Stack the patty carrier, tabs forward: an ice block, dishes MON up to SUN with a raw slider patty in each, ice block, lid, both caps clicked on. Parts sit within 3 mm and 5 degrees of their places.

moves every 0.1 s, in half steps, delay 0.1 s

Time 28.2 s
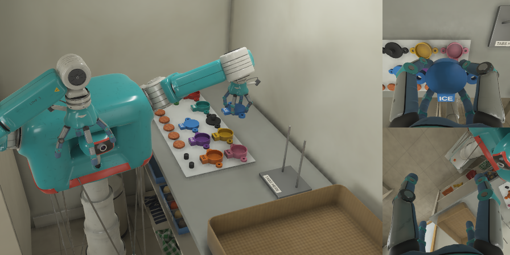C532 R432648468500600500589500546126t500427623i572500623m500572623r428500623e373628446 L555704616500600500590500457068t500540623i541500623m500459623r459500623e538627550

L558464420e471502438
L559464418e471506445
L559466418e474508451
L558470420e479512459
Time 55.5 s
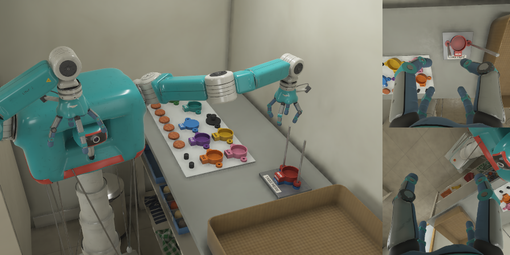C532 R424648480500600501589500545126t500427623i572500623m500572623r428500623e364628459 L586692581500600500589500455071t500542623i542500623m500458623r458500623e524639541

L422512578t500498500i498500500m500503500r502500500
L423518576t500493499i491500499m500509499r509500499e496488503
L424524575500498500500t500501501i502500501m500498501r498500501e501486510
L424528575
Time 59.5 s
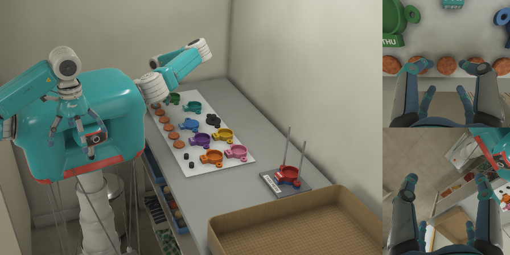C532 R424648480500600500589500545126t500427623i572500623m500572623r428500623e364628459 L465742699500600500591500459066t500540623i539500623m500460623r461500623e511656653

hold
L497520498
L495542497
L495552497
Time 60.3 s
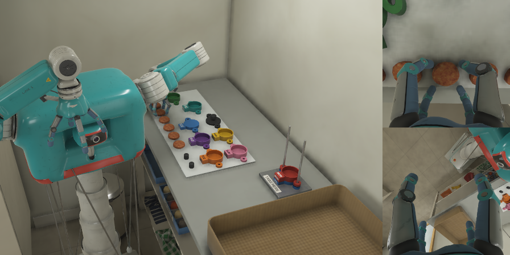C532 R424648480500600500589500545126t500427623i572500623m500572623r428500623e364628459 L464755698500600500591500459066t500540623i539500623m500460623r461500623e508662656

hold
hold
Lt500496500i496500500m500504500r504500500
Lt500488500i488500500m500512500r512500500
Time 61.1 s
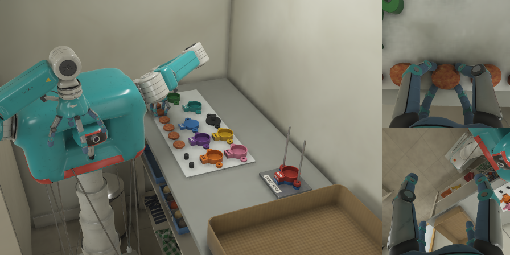C532 R424648480500600500589500545126t500427623i572500623m500572623r428500623e364628459 L464756698500600500591500459051t500532623i532500623m500468624r468500624e508662656

Lr508500498
hold
hold
L500472500
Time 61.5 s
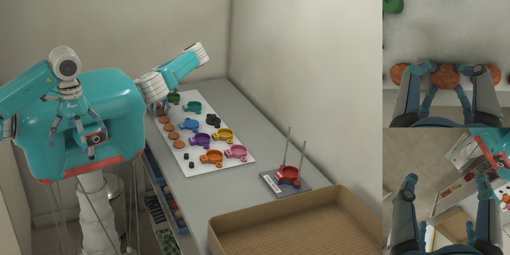C532 R424648480500600500589500545126t500427623i572500623m500572623r428500623e364628459 L464756698500600500591500459048t500531623i531500623m500469623r469500623e508662656

L502444497
L516422484
L535416467
L557432447
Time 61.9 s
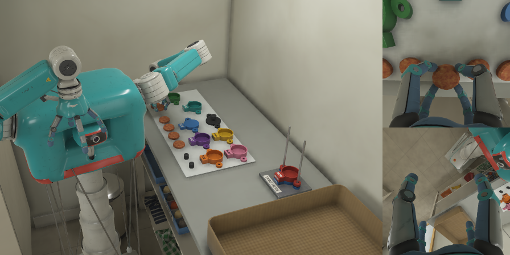C532 R424648480500600500589500545126t500427623i572500623m500572623r428500623e364628459 L467744695500600500591500459048t500530623i531500623m500469623r469500623e515655650

L570454432
L575464427
L575464427
L575464427498502499500
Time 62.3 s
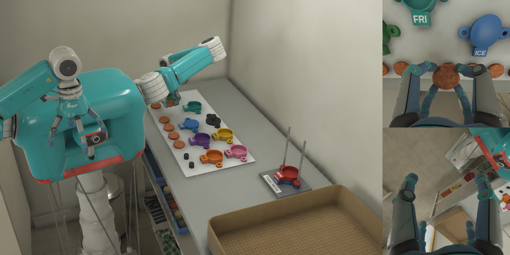C532 R424648480500600500589500545126t500427623i572500623m500572623r428500623e364628459 L482734681499600501591501459048t500530623i531500623m500469623r470500623e530647633

L575466427
L576466425e540474396
L575466427e535478389
L575464427
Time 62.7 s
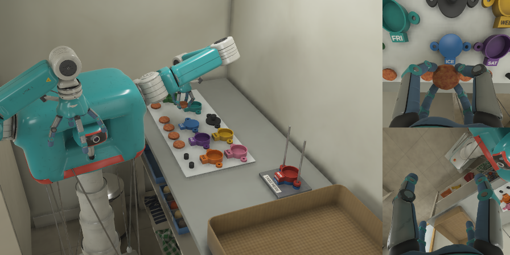C532 R424648480500600500589500545126t500427623i572500623m500572623r428500623e364628459 L498726665500600500591500458048t500530623i531500623m500469623r470500623e539640610

L575464427
L576466425
L577466428
L575464427
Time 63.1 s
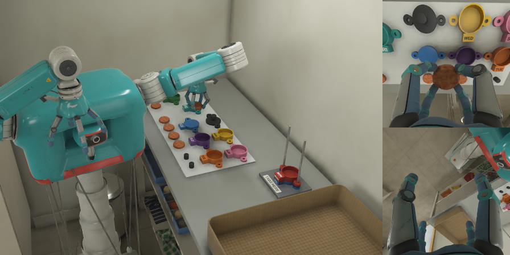C532 R424648480500600500589500545126t500427623i572500623m500572623r428500623e364628459 L515719649500600500591500458048t500530623i531500623m500469623r470500623e540636584

L575464427
L574464429
L574464429
L575466427
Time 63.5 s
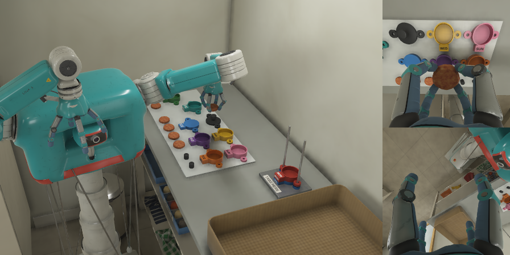C532 R424648480500600500589500545126t500427623i572500623m500572623r428500623e364628459 L531712633500600501591500458048t500530623i531500623m500469623r470500623e534635562

L577466428500502500500
L575464427
L574464429
L574464429
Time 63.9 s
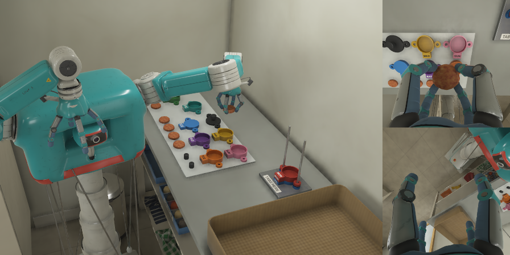C532 R424648480500600500589500545126t500427623i572500623m500572623r428500623e364628459 L546705619500600501590501457048t500530623i531500623m500469623r470500623e528636550

L576464430
L577464428
L575466427e486502483
L575470427e493500492
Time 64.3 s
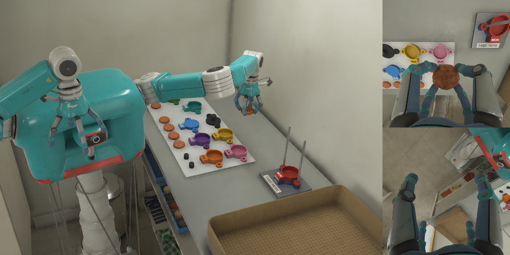C532 R424648480500600500589500545126t500427623i572500623m500572623r428500623e364628459 L565697601500600501590501457048t500530623i531500623m500469623r470500623e523638541

L575474427e500506496
L578482426e508512502
L578486426e514516508
L578490426500500500500e522518514
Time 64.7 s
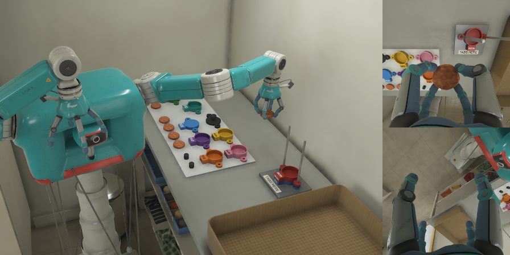C532 R424648480500600500589500545126t500427623i572500623m500572623r428500623e364628459 L582693584500600501590500457048t500530623i531500623m500469623r470500623e524640541

L578496426e527520522
L577508428498502499500e532524529
L570524436
L543558460
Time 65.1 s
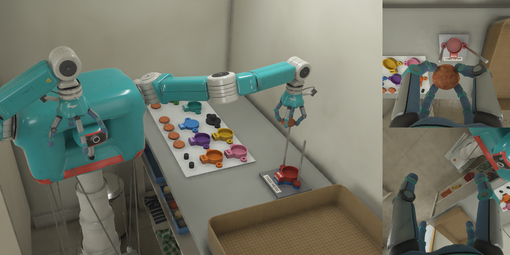C532 R424648480500600500589500545126t500427623i572500623m500572623r428500623e364628459 L598693568500600501590501457048t500530623i531500623m500469623r470500623e531646547

L518592485
L504606497e502554488
L499608502
L498608503
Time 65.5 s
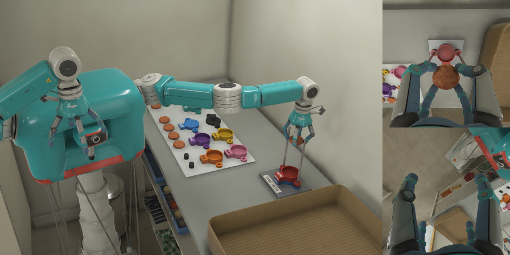C532 R424648480500600501589500545126t500427623i572500623m500572623r428500623e364628459 L602713564500600500590500457048t500530623i531500623m500469623r470500623e533658545

L499606502
L499596502e504552505
L499584502
L499556502
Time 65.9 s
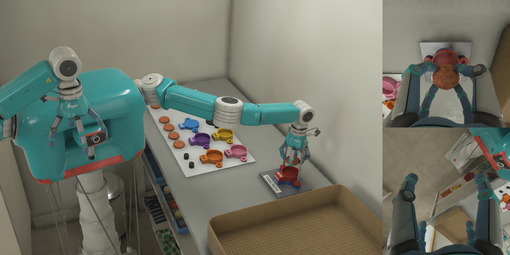C532 R424648480500600501589500545126t500427623i572500623m500572623r428500623e364628459 L602734564500600500590500457048t500530623i531500623m500469623r470500623e533668546

L498530503
L500508500
hold
hold
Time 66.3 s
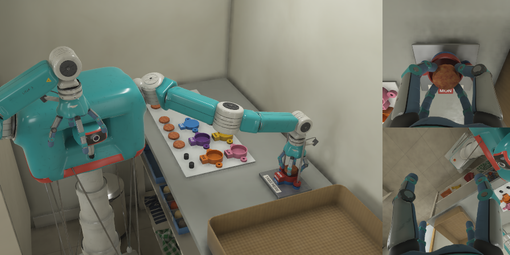C532 R424648480500600501589500545126t500427623i572500623m500572623r428500623e364628459 L603743564500600500590500457048t500530623i531500623m500469623r470500623e534673547

hold
Lt500495498i493501498m501507498r507501497
Li493501498m501507498r507501497
L496496503i492501498m501507498r507501498
hold
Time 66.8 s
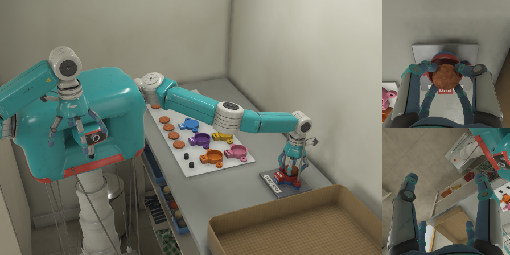C532 R424648480500600500589500545126t500427623i572500623m500572623r428500623e364628459 L603742564500600500590500457048t500530623i531500623m500469623r470500622e534673547

hold
hold
L500502504
L499506506t500496499i494501499m501505499r505501499
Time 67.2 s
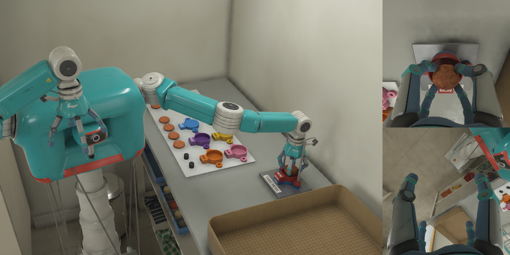C532 R424648480500600500589500545126t500427623i572500623m500572623r428500623e364628459 L602743564500600500590500457048t500530623i531500623m500469623r470500622e534673547

L499504506t500499500i498500500m500502500r502500500
Lt500501500i501500500m500499500r499500500
Lt500502500i502500500m500498500r498500500
Lt500503500i503500500m500497500r497500500
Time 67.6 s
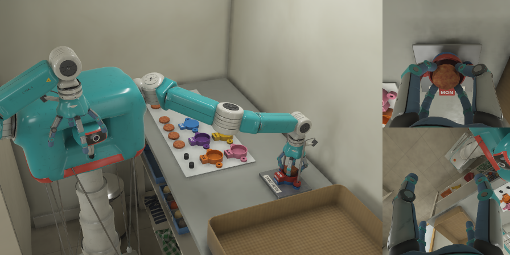C532 R424648480500600500589500545126t500427623i572500623m500572623r428500623e364628459 L602744565500600500590500457050t500531623i532500623m500468623r468500623e534674547

Lt500503500i503500500m500497500r497500500
Lt500503500r497500500
Li502500500m500498500
Lt500502500r498500500
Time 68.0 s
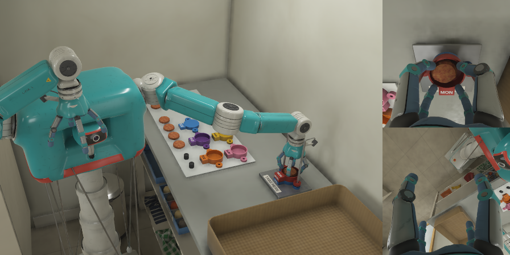C532 R424648480500600500589500545126t500427623i572500623m500572623r428500623e364628459 L602744565500600500590500457057t500535623i535500623m500465623r465500623e534674547

hold
Li501500500m500499500
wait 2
L500496500t500496500i495500500m500505500r505500500
hold
Lt500496500i495500500m500505500
Lt500496500i495500500m500505500r505500500
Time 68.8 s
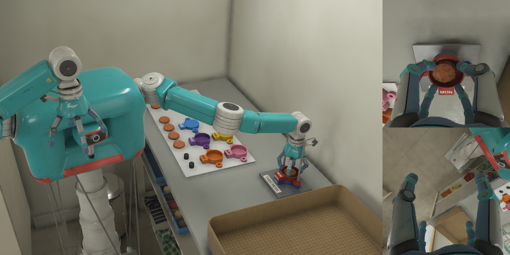C532 R424648480500600500589500545126t500427623i572500623m500572623r428500623e364628459 L602743565500600500590500457052t500533623i533500623m500467623r467500623e534674547

Lt500496500i496500500m500504500
Lt500499500i498500500m500502500r502500500
Lt500496499i493500498m500507498r507500498
Lt500499500i498500500m500502500r502500500
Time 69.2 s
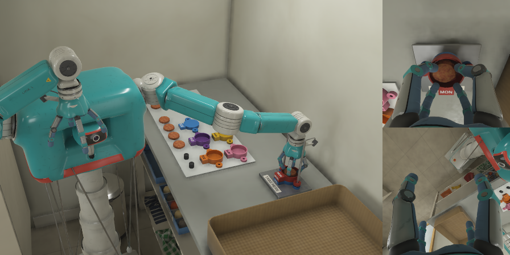C532 R424648480500600500589500545126t500427623i572500623m500572623r428500623e364628459 L602743565500600500590500457043t500529623i528500623m500472623r472500623e534674547

L499498502t500496499i494500498m500506498r506500498
L499504502t500500501i499500500m500501500r500500501
L499510502i502500501m500498501r498500501
L500510500
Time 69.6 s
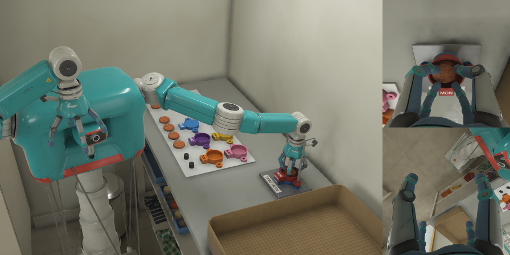C532 R424648480500600500589500545126t500427623i572500623m500572623r428500623e364628459 L602744565500600500590500457038t500527623i524500622m500476622r475500622e534674547

L499506502i503500501m500497501
Li503500501
Lm500497501
Lt500495500i498500501m500502501r504500500
Li497500501m500503501
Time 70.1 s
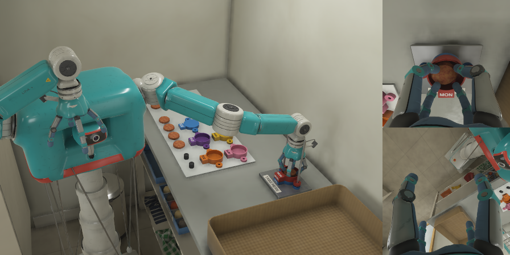C532 R424648480500600500589500545126t500427623i572500623m500572623r428500623e364628459 L602745565500600500590500457040t500528623i525500622m500475622r473500623e534675547

Lt500498499i499500500m500501500r501500499
Lt500495498i493500498m500507498r507500498
Lt500495498i493500498m500507498r507500498
hold
